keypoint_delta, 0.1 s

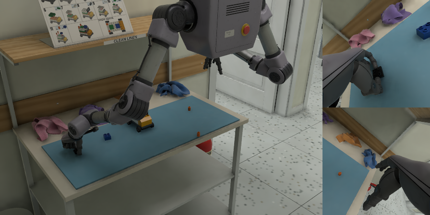R 279 697 1867, 0 100 0, -60 0 80, 96, tips 15 -12 123, 26 105 124, 5 106 125, -16 106 122, -40 102 103. L -410 925 1406, -1 100 3, 60 3 -80, 15, tips 15 -25 108, 23 -65 109, 5 -44 69, -11 -40 61, -27 -38 56. Base. Camera 935, -1 44 90, 100 1 0

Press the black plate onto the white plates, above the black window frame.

R500500500 L501488503490500511508501487t500496499i499503499m500500498r500499498l500499498 B500500500
